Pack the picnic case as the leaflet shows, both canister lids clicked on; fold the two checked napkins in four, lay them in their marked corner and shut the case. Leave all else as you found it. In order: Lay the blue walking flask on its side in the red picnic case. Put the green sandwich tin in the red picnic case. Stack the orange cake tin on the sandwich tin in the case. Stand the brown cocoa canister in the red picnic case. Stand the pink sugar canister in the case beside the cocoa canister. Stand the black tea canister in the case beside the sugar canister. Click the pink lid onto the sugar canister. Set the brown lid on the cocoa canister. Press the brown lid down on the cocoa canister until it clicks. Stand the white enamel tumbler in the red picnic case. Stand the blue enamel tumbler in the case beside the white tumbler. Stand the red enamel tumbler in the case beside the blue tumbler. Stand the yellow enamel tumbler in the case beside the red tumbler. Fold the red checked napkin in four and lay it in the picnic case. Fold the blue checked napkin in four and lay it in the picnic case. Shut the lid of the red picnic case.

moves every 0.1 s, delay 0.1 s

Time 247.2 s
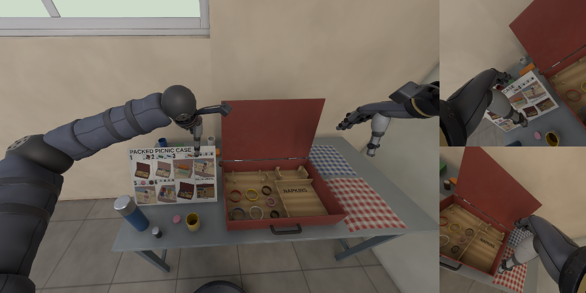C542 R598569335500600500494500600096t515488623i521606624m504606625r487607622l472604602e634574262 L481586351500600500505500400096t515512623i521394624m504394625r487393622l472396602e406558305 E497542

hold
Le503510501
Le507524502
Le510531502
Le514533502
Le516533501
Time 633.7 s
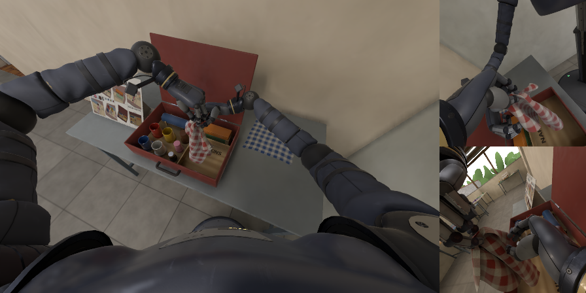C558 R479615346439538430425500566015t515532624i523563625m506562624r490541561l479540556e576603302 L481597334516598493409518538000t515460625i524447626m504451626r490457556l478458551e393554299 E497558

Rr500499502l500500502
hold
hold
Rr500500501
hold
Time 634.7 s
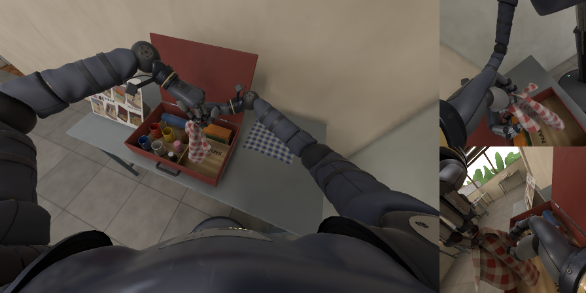C558 R479615346439538430425500566016t515532624i523563625m506562625r490540564l478540558e576603302 L481597334516598493409518538000t515460625i524447626m504451626r490457556l478458551e393554299 E497558

hold
hold
R500498498
R499496496t500506499i500497499m500497499
R499496495t501515496i499492498m500493497r500501498l500501498
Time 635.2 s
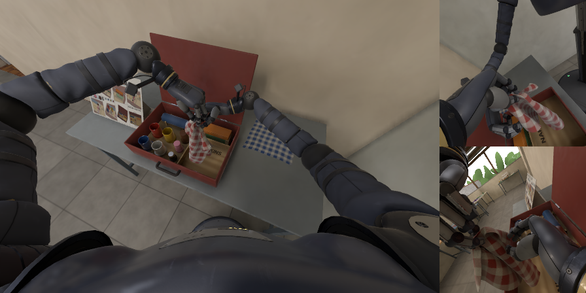C558 R479614345439538430425500566014t515533624i523562625m506562625r490540564l479539559e577603302 L481597334516598493409518538000t515460625i524447626m504451626r490457556l478458551e393554299 E497558

R500496495t502524491i498488496m499488495r500500497l500500497
Rt503522490i498489496m499489495
Rt502514493i499492497m499492497r499500497l501501498
Rr500500497l501501498
Rt499491505i501501502m501502504r500500505l500500504
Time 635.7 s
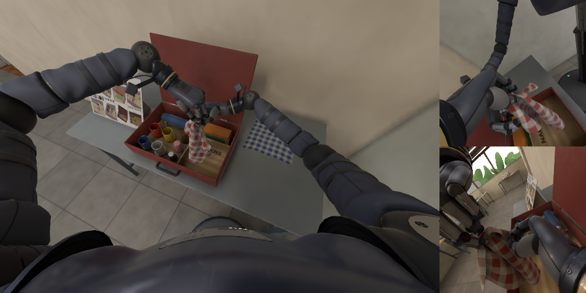C558 R479613344439538430425500566000t516548619i523555623m505552622r490540560l479540555e578603301 L481597334516598493409518538000t515460625i524447626m504451626r490457556l478458551e393554299 E497558

Rt499492505m501502503
Rt499495504i501499501m501500502
Rt500501502i500496501m500496501
Ri500496500
Rt500505500i500494500m500495500
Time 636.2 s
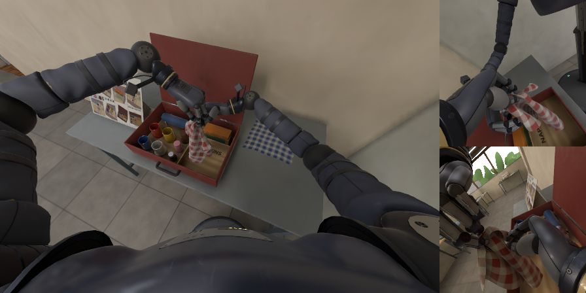C558 R479613344439538430425500566000t515542625i524553626m506552626r490540566l479539560e578603301 L481597334516598493409518538000t515460625i524447626m504451626r490457556l478458551e393554299 E497558

Rt500506499i500494499m500495499
Ri500494499
Rt501513495i498494497m499493496r500500499l500500499
Rt502524490i496490495m498488493r500500497l500500497
Rt503533485i495485493m498483490
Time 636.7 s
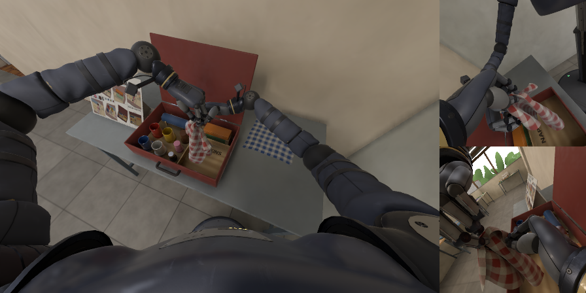C558 R479613344439538430425500566000t515543625i524550625m506549626r490540565l479539559e578603301 L481597334516598493409518538000t515460625i524447626m504451626r490457556l478458551e393554299 E497558

Rm497484491r500500497l501500497
Rr500500497l501501498
Rl501501498
Rr500500497l500500498
Rl500500498
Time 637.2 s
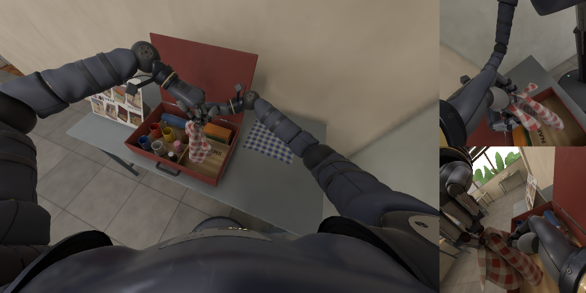C558 R479613344439538430425500566000t514544625i518552626m506547625r491540560l479540555e578603301 L481597334516598493409518538000t515460625i524447626m504451626r490457556l478458551e393554299 E497558

Rr500501497l500500498
Rl500501498
Rr499501498l500501498
Rr499501498
Rl500501499
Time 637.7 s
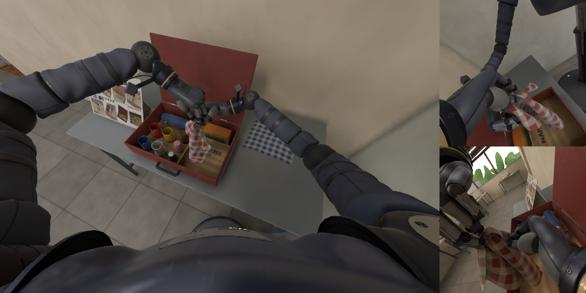C558 R479613344439538430425500566000t514544625i518552626m506547625r490541557l478541552e578603301 L481597334516598493409518538000t515460625i524447626m504451626r490457556l478458551e393554299 E497558

Rr500502499
hold
hold
hold
R503499504t504531486m498487492
R506498508t502515494i502491497m500499497r500499502l500499501
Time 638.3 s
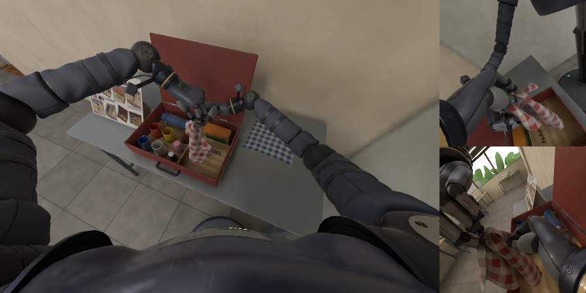C558 R479613344439538430425500566000t514544625i518552626m506547625r490543556l478542551e578603301 L481597334516598493409518538000t515460625i524447626m504451626r490457556l478458551e393554299 E497558

R507498510t501487500i504509500m501519500r500498506l501498505 L500499500500498500500
R508498511t501476500i503528500m500529500r500497507l501497506 L500498500500495500500
R509497512t500471500i502526500m500523501r500499507l501498506 L500496499500493500500
R510496512t500479499i502519499m499516500 L501495499500491500500
R512496511r500500502 L503494498500489500500
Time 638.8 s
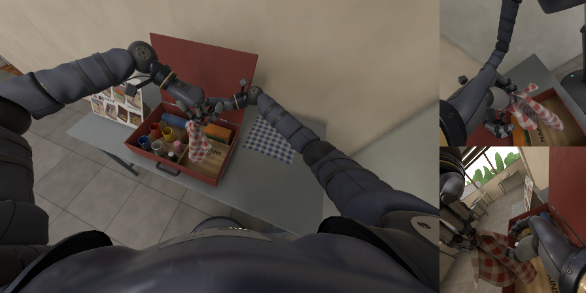C558 R484612351439538430425500566044t515518625i523578626m507576626r490541565l479539558e577601304 L481596334517598494406518529000t515460625i524447626m504451626r490457556l478458551e391553297 E497558

R514496511r500500501l500500501 L505493497500487500500
R516494509i500501500 L506493496500486500500
R518493507r500500501 L508492496500486500500
R520492504501500499500 L509492496500485500500e494486494
R521491502 L509492496500484500500
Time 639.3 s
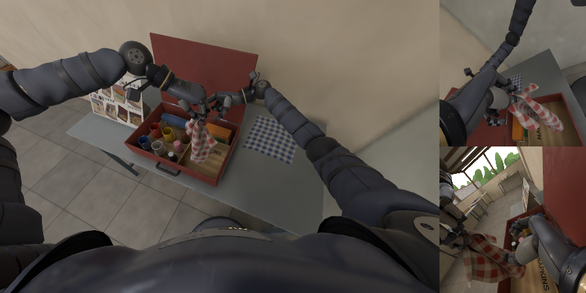C558 R493609355439538430425500566052t515514624i524580625m506580625r490540566l479539559e580598305 L485592333517598498402517504000t515460625i524447626m504451626r490457556l478458551e387549294 E497558

R522491498 L509492496501484500500
R523491496 L510492496501484500500
R523491494 L510492495500483500500
R522490492500499500500 L511492495500483500500
R521491491e520495492 L511493495500483499500e505475499
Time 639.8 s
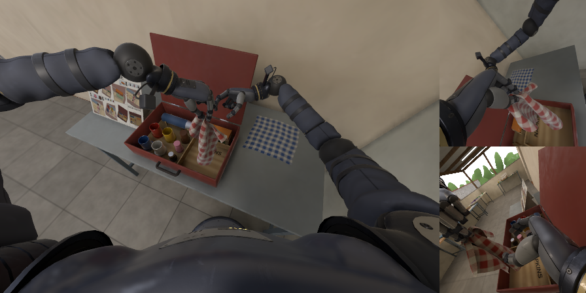C558 R504604354439539431425500566052t515514624i524580625m506580625r490540566l479539559e587597303 L489588331517599504404517476000t515460625i524447626m504451626r490457556l478458551e386541292 E497558

R520492490 L511493496500483499500
R519493489501500499500 L510493496500483500500
R518494488 L510493495499484500500
R516494488 L510494495499484500500
R515494488 L510495496500484500500
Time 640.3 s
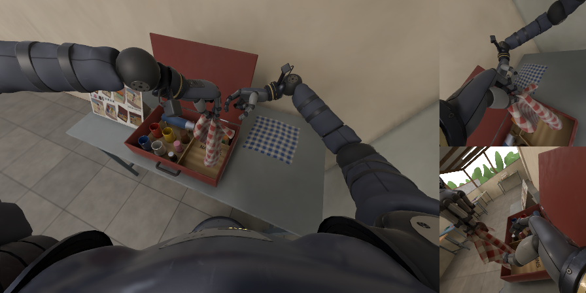C558 R515600347440540431425500566052t515514624i524580625m506580625r490540566l479539559e599595296 L495584329515598509417517447000t515460625i524447626m504451626r490457556l478458551e391529293 E497558

R513495489 L510497497500485500500e514491508
R512496489 L510498497500486500500
R511496490 L509499497500487500500
R510497491 L508499497500488500500
R509498492 L507500497500489500500
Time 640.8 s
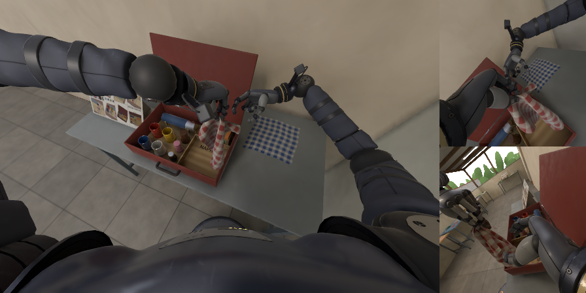C558 R521598342440540431425500566052t515514624i524580625m506580625r490540566l479539559e606594291 L500583327512598513433517428000t515459625i524447626m504451626r490457556l478458551e398525298 E497558

R507497493 L505500498500491500500
R504498496 L503501498500495500500
R501500498 L501500499
hold
hold
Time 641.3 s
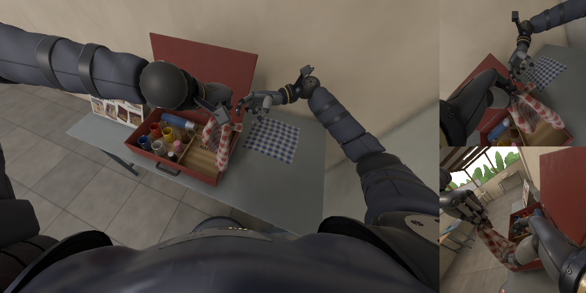C558 R524597340440540431424500565052t515514624i524580625m506580625r490540566l479539559e608594289 L502583327511598514440517422000t515459625i524447626m504451626r490457556l478458551e402525300 E497558

hold
hold
hold
hold
hold
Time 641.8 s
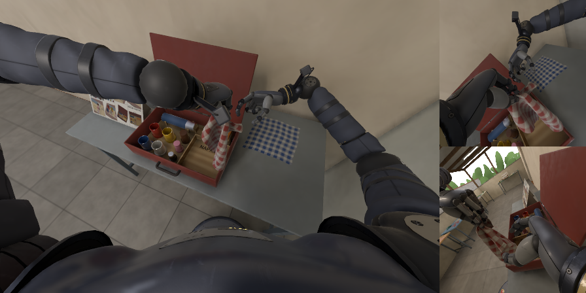C558 R524597340440540431424500565052t515514624i524580625m506580625r490540566l479539559e608594289 L502583327511598514440517422000t515459625i524447626m504451626r490457556l478458551e402525300 E497558

hold
hold
hold
hold
hold
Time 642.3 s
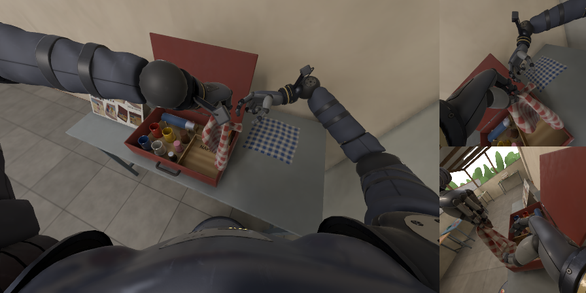C558 R524597340440540431424500565052t515514624i524580625m506580625r490540566l479539559e608594289 L502583327511598514440517422000t515459625i524447626m504451626r490457556l478458551e402525300 E497558

R496502495t500503500i500499500m500499500
R492504490t500512499i499494500m500494499r500500498l500501499
R490505487t500503500i500498500m500498500r499500500l500501500
R490505487t501512498i500493499m500493498r500500498l500501499
R491505488t500497500i500499500m500500501r500500501l500500501
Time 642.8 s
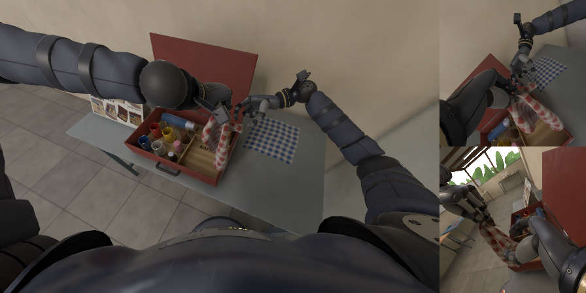C558 R520599336440540431424500565041t515520624i523577625m506576625r490540565l479539559e609595287 L502583327511598514440517422000t515459625i524447626m504451626r490457556l478458551e402525300 E497558

R493504491
R496502495m500502501
Ri500501500
Rt500499501
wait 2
Rt500505500i500495500m500495500
Rt500506500
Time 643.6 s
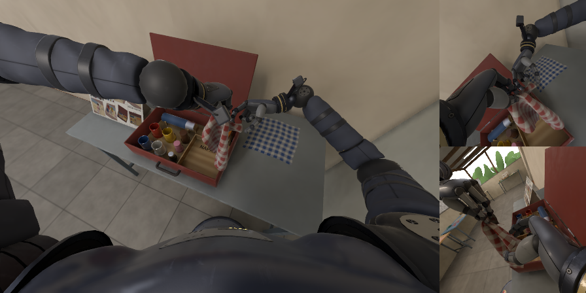C558 R518600332440540431424500565043t515518625i523576625m506576625r490540566l478539560e609597286 L502583327511598514440517422000t515459625i524447626m504451626r490457556l478458551e402525300 E497558

Ri500495500m500495500
Rt500505500i500495500m500495500
Rt500505500i500495500m500495500
Rt500505500i500495500m500495500
Rt500505500i500495500m500495500
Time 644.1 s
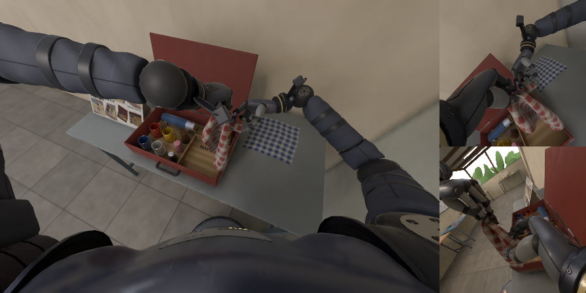C558 R518600332440540431424500565026t515526625i523567625m506567626r490540566l478539560e609597286 L502583327511598514440517422000t515459625i524447626m504451626r490457556l478458551e402525300 E497558

Rt500505500i500495500m500495500
Rt500505500i500495500m500494500
Rt500505500i500495500m500494500
Rt500505500i500495500m500494500
Rt499505500i500495500m500494500
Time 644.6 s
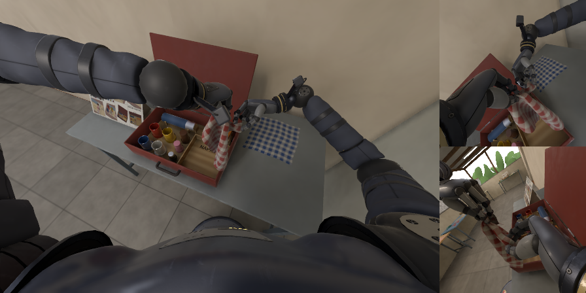C558 R518600332440540431424500565010t516534625i523559626m506558626r490540566l478539560e609597286 L502583327511598514440517422000t515459625i524447626m504451626r490457556l478458551e402525300 E497558

Rt499505500i500495500m500494500
Rt500506500i500494500m500494500
Rt500506500i500494500m500494500
Rt500508499i500494499m500494499
Rm500496498
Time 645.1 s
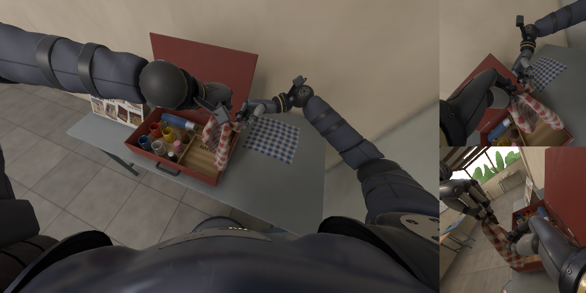C558 R518600332440540431424500565000t515538626i524553626m506551627r490540566l478539560e609597286 L502583327511598514440517422000t515459625i524447626m504451626r490457556l478458551e402525300 E497558

Rt502520493i497490497m499490495r500500498l501500498
Rt504531486i495486494m498485491r500500497
Rt505536482i495483492m498482489l501500497
Rr500500497
Ri497483492r500500497l501500498
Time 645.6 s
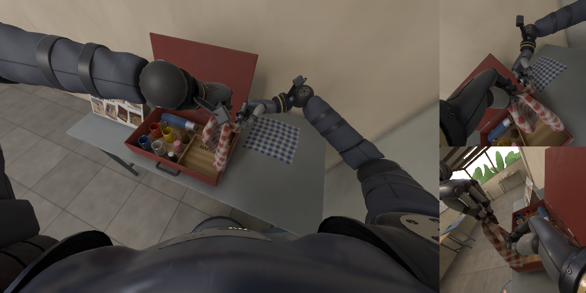C558 R518600332440540431424500565000t513539625i521551626m506550626r490540563l479539557e609597286 L502583327511598514440517422000t515459625i524447626m504451626r490457556l478458551e402525300 E497558

Rr500500497l500500498
Rr500500497l500500498
Ri495487494l500500498
Rr500501497l500501498
Rl500501498
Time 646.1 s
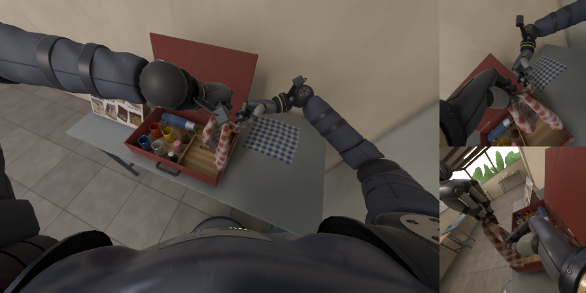C558 R518600332440540431424500565000t512540625i522548625m505550626r490540559l479540553e609597286 L502583327511598514440517422000t515459625i524447626m504451626r490457556l478458551e402525300 E497558

Ri497486493l500501498
Rr500501499
Rl500501499
Rr499501499
R500500500501500499500r499501499
R501500500 L501500499
R503498501502500498500r500501499 L503500498
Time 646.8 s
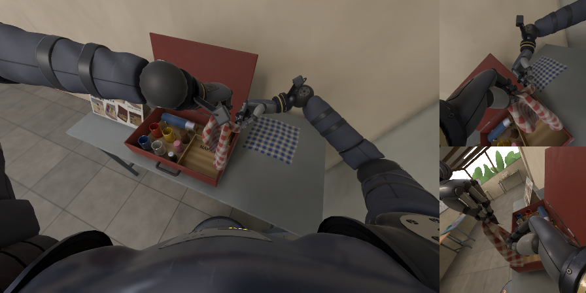C558 R518600332440541431424500565000t512540625i521548625m505550626r490542556l478541551e609597286 L502583327511598514440517422000t515459625i524447626m504451626r490457556l478458551e402525300 E497558

R506496501503500497500 L506500497
R508495502504500496500 L508499496
R509494503505500496500 L509499495
R510491503506500495500 L510500495
R511490504507499494500 L511500494
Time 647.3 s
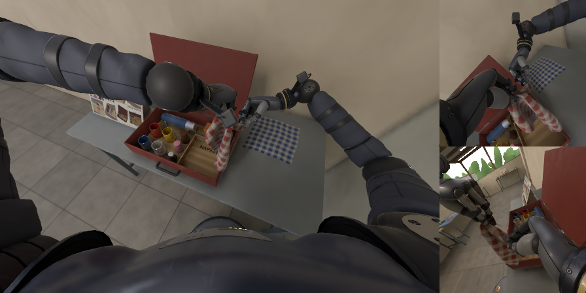C558 R521598333443548434424500566000t512540625i521549625m505550626r490543556l478541551e611594286 L505583325511598514440518422000t515459625i524447626m504451626r490457556l478458551e405524302 E497558

R510489504508499493500 L512500494e514494505
R510488504508500493500 L513500494
R510487504508500493500 L513500493
R508486503508500493500 L512499493
R507487503508500493500 L511500494
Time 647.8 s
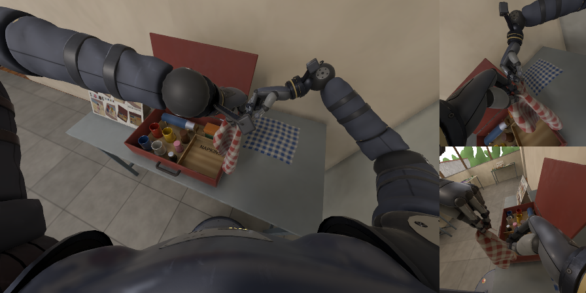C558 R527592336451565442424500565000t512540625i521549625m505550626r490543556l478541551e615586288 L513584321511598514440517422000t515459625i524447626m504451626r490457556l478458551e414522305 E497558

R505490503508500494500e505486503 L510503495
R504495502507500494500 L508507495
R503501502506500494500 L506512496
R501507502506500495500 L504516497
R499513502505500496500 L502520497
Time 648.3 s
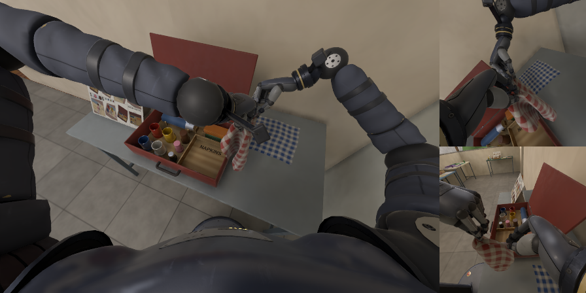C558 R530590338459577452424500565000t512540625i521549625m505550626r490543556l478541551e617581289 L517587320511598514440518422000t515459625i524446626m504451626r490457556l478458551e419525309 E497558

R498517502503500497500 L500522498
R498519501502500499500 L499523498e503514505
R499520501 L499522498i497515494e502514505
R500520500 L500520498e504513504
R500517500 L500518498
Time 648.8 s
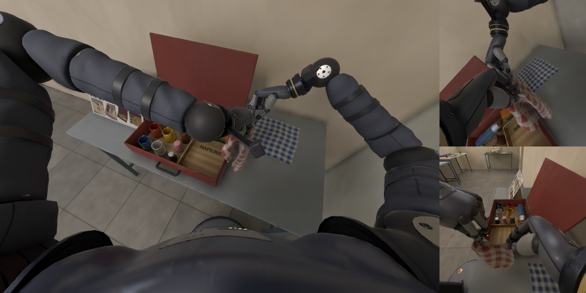C558 R529599338462581455424500565000t512540625i521548625m505550626r490543556l478541551e617584287 L518597319511598514440518422000t516458625i524445626m504451626r490457556l478458551e421532311 E497558

R500512501 L499513498
R500507501 L499508498
L499504498
hold
R500500501
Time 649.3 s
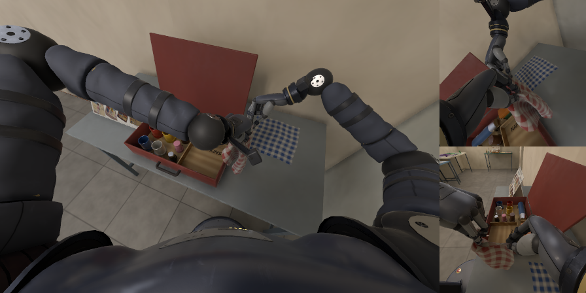C558 R529604338462581455424500565000t512540625i521548625m505550626r490543556l478541551e617586286 L518603319511598514440518422000t517458625i526445626m504451626r490457556l478458551e422536312 E497558

hold
hold
hold
hold
hold
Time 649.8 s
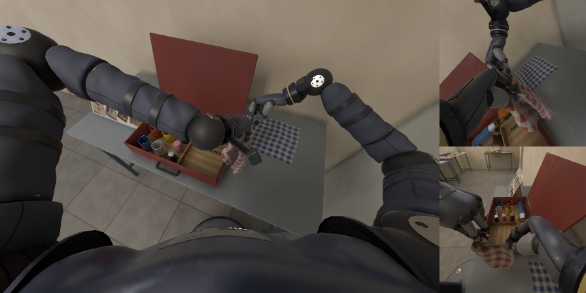C558 R529605338462581455424500565000t512540625i521548625m505550626r490543556l478541551e617586286 L518603319511598514440518422000t517458625i526445626m504451626r490457556l478458551e422536312 E497558

hold
hold
hold
hold
hold
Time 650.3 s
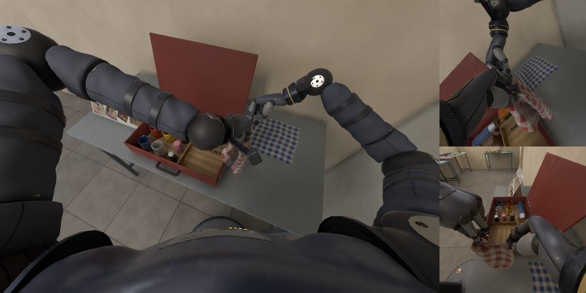C558 R529605338462581455424500565000t512540625i521548625m505550626r490543556l478541551e617586286 L518603319511598514440518422000t517458625i526445626m504451626r490457556l478458551e422536312 E497558

hold
hold
hold
hold
R499499501 L498500499
B500500498
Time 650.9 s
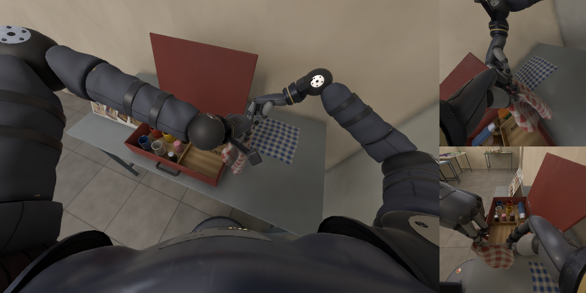C558 R529605338462581455424500565000t512540625i521548625m505550626r490543556l478541551e617586286 L518603319511598514440518422000t517458625i526445626m504451626r490457556l478458551e422536312 E497558

R498500501 L497500499500500500500 B500500495
R497500502500499500500 L497500499 B500500491
R496500502 L496501499499499500500 B500500489
R495500502500499500500 L495501499 B500500487
R492500503500498500500 L493500499500498500500 B500500485
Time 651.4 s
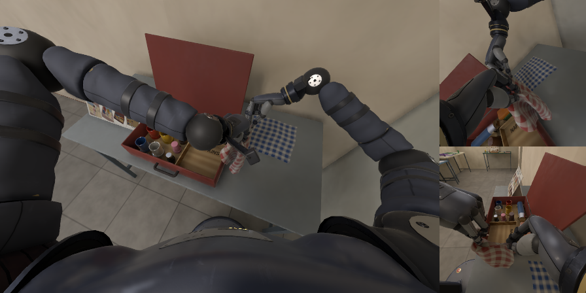C558 R527605338462581455423500564000t512540625i521548625m505550626r490543556l478541551e615586287 L516603319511598514441518421000t517458625i526445626m504451626r490457556l478458551e420536312 E497558

R490499503500497500500 L491500500500498500500 B500500482
R488499504500497500500 L489500500499497500500 B500500481
R486499504500497500500 L488500500499497500500 B500500479
R484500504500497500500 L487500500500497500500 B500500478
R483500504501496500500 L485501500500497501500e489497496 B500500477
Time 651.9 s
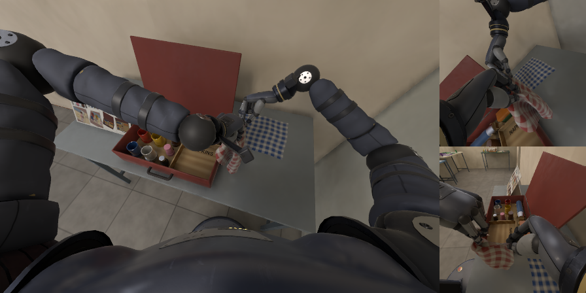C558 R521605340465581452420501559000t512540625i521548625m505550626r490543556l478541551e609588293 L511603320511598515446518418000t517458625i526445626m504451626r490457556l478458551e416537311 E497558

R482500503500496501500 L484501499500496501500e489496496 B500500477
R481499503500496501500 L484500499500496500500e488498495 B500500477
R480499503500496500500 L484500499499496500500 B500500477
R480500503500495500500 L483500499499496500500 B500500477
R480500503500495500500 L483500499500495500500 B500500478
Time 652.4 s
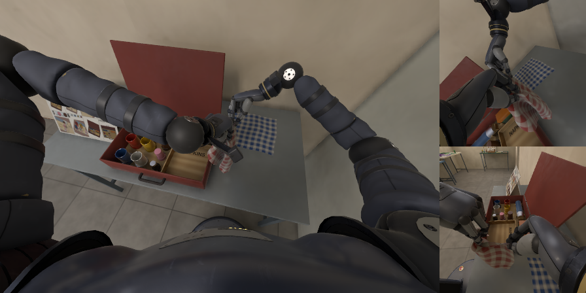C558 R512605341469581450416501554000t512540625i521548625m505550626r490543556l478541551e602589299 L503604320509598515452518414000t517458625i526445626m504451626r490457556l478458551e411536308 E497558

R480499503500496500500 L484500498500496500500 B500500479
R481499502501496500500 L485500498500496501500 B500500480
R482500501501496500500 L485501498499496501500 B500500482
R483500501500496501500 L486500497499496500500 B500500484
R484500501500497501500 L486500497500497500500e490498494 B500500486
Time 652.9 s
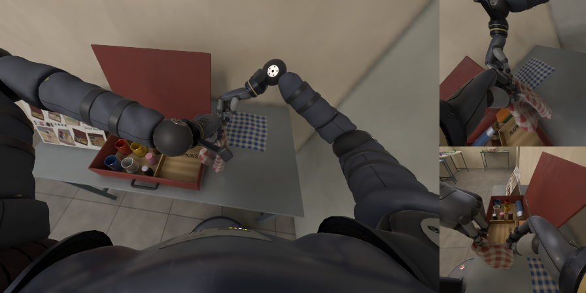C558 R502605341473581448411500546000t512540625i521548625m505550626r490543556l478541551e593589305 L495604320508598516459518410000t517458625i526445626m504451626r490457556l478458551e405537305 E497558

R485499501500497500500 L488500497500498500500e492497494 B500500487
R487499501500497500500 L490501498499498500500 B500500490
R489499501500498500500 L491501498499498500500 B500500493
R491499500500498500500 L492500497500498500500 B500500496
R492500500 L494500497
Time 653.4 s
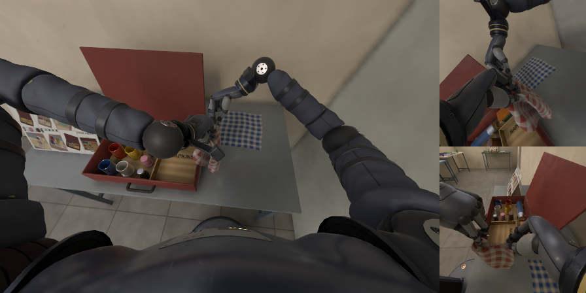C558 R495604341476581446409501541000t512540625i521548625m505550626r490543556l478541551e586589308 L489603320507598517464518408000t517458625i526445626m504451626r490457556l478458551e400537303 E497558

R494500500500499501500 L495500497499499500500
R496500501 L496500498
R497500501500499500500
L499501498500500501500
hold
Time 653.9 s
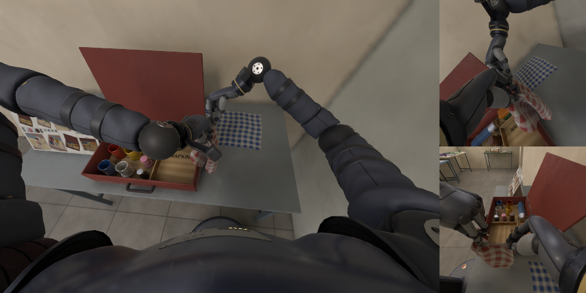C558 R493604341477581446408500540000t512540625i521548625m505550626r490543556l478541551e584589309 L488603320507598517466518408000t517458625i526445626m504451626r490457556l478458551e399537302 E497558

hold
L500500498
hold
hold
R500500500 L500500500500500500500
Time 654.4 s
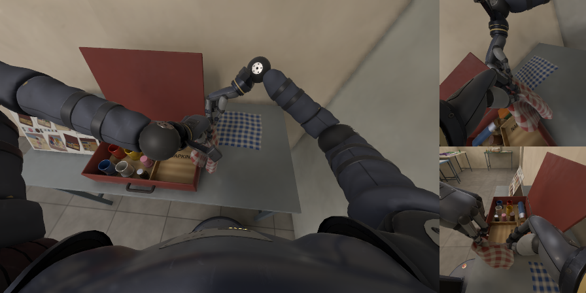C558 R493604341477581446408500540000t512540625i521548625m505550626r490543556l478541551e584589309 L488603320506598517466518408000t517458625i526445626m504451626r490457556l478458551e400537302 E497558

hold
hold
hold
hold
hold
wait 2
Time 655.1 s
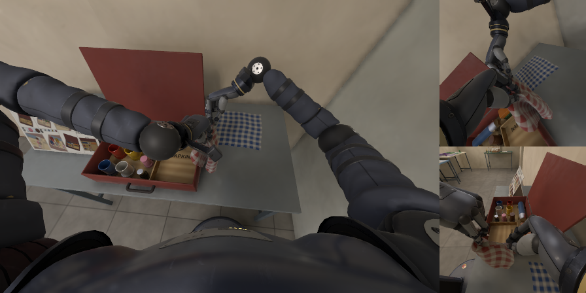C558 R493604341477581446408500540000t512540625i521548625m505550626r490543556l478541551e585589309 L488603320506598517466518408000t517458625i526445626m504451626r490457556l478458551e400537302 E497558

R503506500 L502507499
R505513499501500499500 L504514500
R508518499 L507518501
R510519500 L508519501
R512519499501500500500 L511520500500501500500e515515509
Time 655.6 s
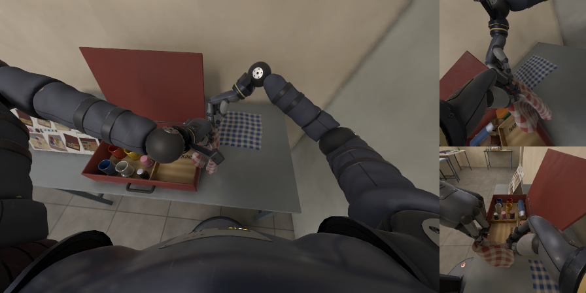C558 R496610341478582447408501540000t512540625i521548625m505550626r490543556l478541551e587592306 L490609320506598517466518408000t517458625i526446626m504451626r490457556l478458551e403543305 E497558

R514519499 L514521500501502500500e515513511
R518520498501500500500 L517521499501504499500
R522520498 L520520499501504499500
R524521497501500499500 L522521499501505500500
R526520498 L525521500501505500500
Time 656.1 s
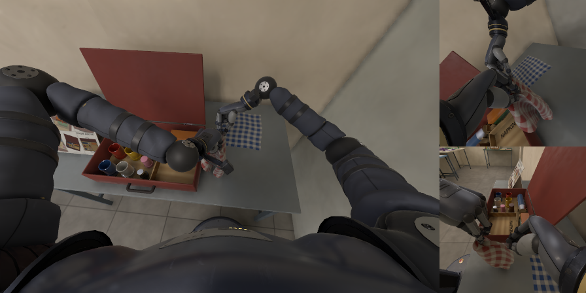C558 R505622340478582448408500540000t512540625i521548625m505550626r490543556l478541551e594596300 L499621320508598518461519410000t516458625i526446626m504451626r490457556l478458551e413552311 E497558

R527522497 L526522499501505499500e524518508
R528523497501500500500 L526523498501505499500e524518507
R528523497 L526524498501506499500e524519505
R528523496501499499500 L526524498501506499500e519528501
R528524496 L526524498501506499500e513537497
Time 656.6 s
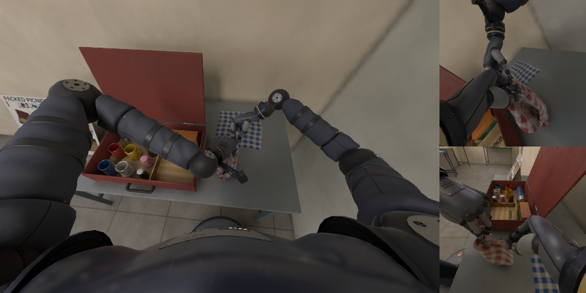C558 R520633339478583449408500540000t512540625i521548625m505550626r490543556l478541551e602598292 L513633319510598518452521415000t516458625i526446626m504451626r490457556l478458551e425563314 E497558

R527525496 L526525498501505499500e512541494
R527525496501500500500 L527526498501505499500e516535494
R528525496 L527526497501506499500e519527495
R528525497501500499500 L527525498501506499500e516529492
R527525498501500499500 L526524498501506499500e515529490
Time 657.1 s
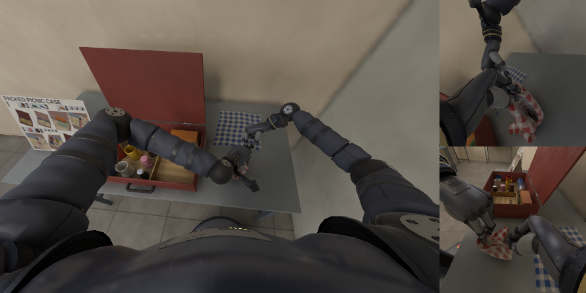C558 R535647337479584450408500540000t512540625i521548625m505550626r490543556l478541551e607599285 L528647318513597518443523421000t516458625i526446626m504451626r490457556l478458551e434581311 E497558

R525524498 L524524498501506499500e518522492
R525524498501500499500 L524524498502505499500e521516494
R525523498 L524523498501505499500
R524522499 L524522498501505499500
R523521498501500500500 L523521498501505499500e515521488
